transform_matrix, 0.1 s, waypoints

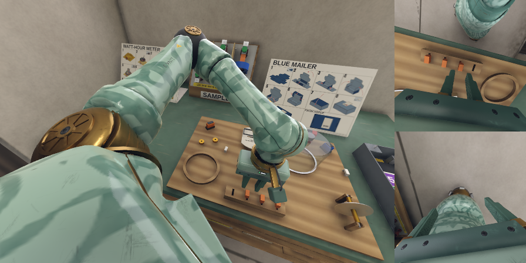R 168 -254 440, -1 0 -100, -63 -78 0, 110. L 352 159 956, 0 1 -100, -66 75 1, 26. Base. Head 58 44. Camera 114 69 1367, 38 61 -69, 85 -52 0
right matrix: 0.778 -0.629 -0.010 0.168 -0.629 -0.778 0.003 -0.254 -0.009 0.004 -1.000 0.440; gripper: 0.110
left matrix: -0.755 -0.656 -0.003 0.352 -0.656 0.755 0.007 0.159 -0.002 0.008 -1.000 0.956; gripper: 0.026
base: 0.000 0.000 0.000
head: 1.019 0.767

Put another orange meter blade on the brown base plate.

right matrix: 0.778 -0.629 -0.009 0.168 -0.629 -0.778 0.003 -0.254 -0.009 0.004 -1.000 0.440
left matrix: -0.765 -0.644 -0.001 0.351 -0.644 0.765 -0.003 0.154 0.003 -0.002 -1.000 0.953
head: 1.016 0.767
